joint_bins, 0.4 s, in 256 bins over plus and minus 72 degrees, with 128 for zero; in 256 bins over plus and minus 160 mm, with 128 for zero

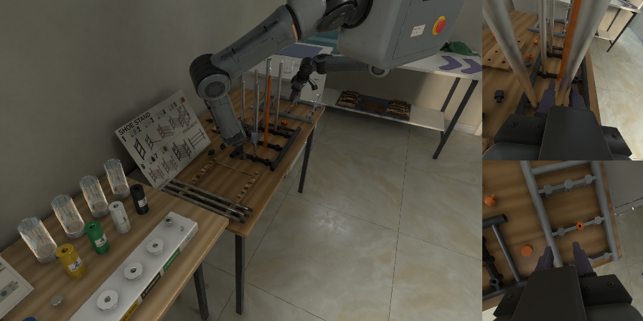R joints 23 14 -25 64 -21 -59 18, 597 -216 138, 36 -5 -93, 38 -90 19, 40. L joints 38 57 -111 88 23 18 49, 369 208 149, 44 -75 -49, -86 -50 0, 30. Torso joints 623. Base. Camera -514 846 862, 66 -42 -62, -54 -84 0

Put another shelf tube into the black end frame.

128 128 128 128 128 128 128 108 127 132 128 129 129 131 127 80 129 128 128 128
